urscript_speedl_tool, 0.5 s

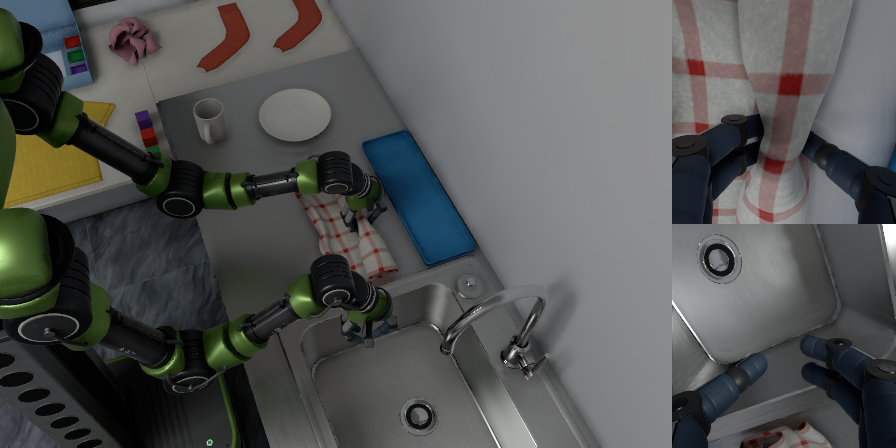R 57 1243 574, 0 100 0, -100 0 -5, 25, tips 0 -21 145, 12 21 147, -12 20 147. L 57 1315 901, 0 100 0, 94 0 34, 16, tips 0 17 144, 12 -16 146, -12 -16 146. Base. Camera 1334, -1 83 56, 100 1 0

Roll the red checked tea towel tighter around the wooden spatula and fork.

speedl(in_tool([0.000, 0.000, 0.000, 0.00, 0.00, 0.00]), a=5) # right
rq_move(204) # right
set_thumb([0.000, 0.000, 0.000]) # right
set_index([0.000, 0.000, 0.000]) # right
set_middle([0.000, 0.000, 0.000]) # right
speedl(in_tool([0.001, 0.000, -0.006, 0.00, 0.00, 0.00]), a=5) # left
rq_move(136) # left
set_thumb([0.000, 0.063, 0.013]) # left
set_index([0.000, -0.059, 0.009]) # left
set_middle([0.000, -0.059, 0.009]) # left
set_base([0.000, 0.000, 0.000])
